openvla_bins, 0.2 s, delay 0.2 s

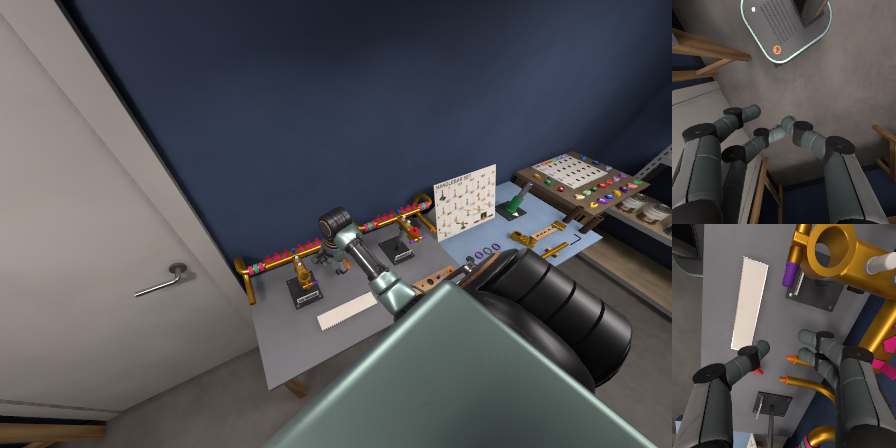R -13 150 784, -5 66 75, -71 -55 44, 31, tips 0 -25 145, 12 23 147, -12 23 146. L -299 607 460, 3 68 73, 4 73 -68, 8, tips 0 6 144, 12 -33 146, -12 -5 145. Base. Head -38 47. Camera 1693, 0 -68 -73

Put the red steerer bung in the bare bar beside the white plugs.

157 134 154 123 180 177 63 128 128 128 128 128 128 128 128 128 128 128 128 128 128 128 14 128 128 128 128 128 128 128 128 128 128 128 128 128 128
